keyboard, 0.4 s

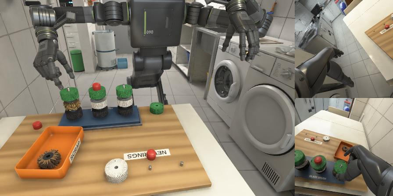R -271 235 529, 35 94 -1, -3 0 -100, 48, tips 15 4 124, 15 90 125, 6 44 74, -10 40 65, -21 40 59. L 315 162 622, 0 100 0, -20 0 98, 96, tips 15 12 123, 21 -106 124, 4 -106 125, -13 -107 122, -28 -104 102. Base. Camera 421, 0 49 87, 100 -1 0

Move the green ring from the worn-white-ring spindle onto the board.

R> a2 f4 s1 x1 ring 0 -1 1 L> d1
